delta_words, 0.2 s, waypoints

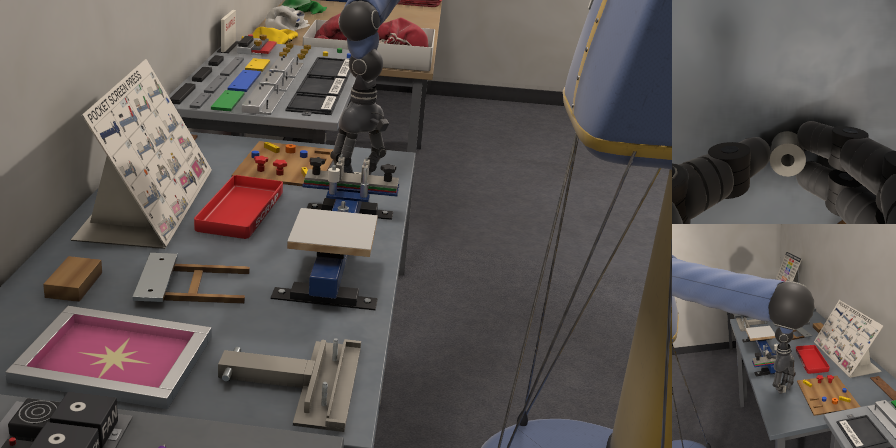R 92 776 1965, -1 100 -1, -83 -1 -56, 18, tips 0 -21 177, 15 19 178, -15 20 178. Base. Camera 801, 2 42 91, 100 -5 0

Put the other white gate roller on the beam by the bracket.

R right 0 close 10t500506500i500494500m500494500 B500500500
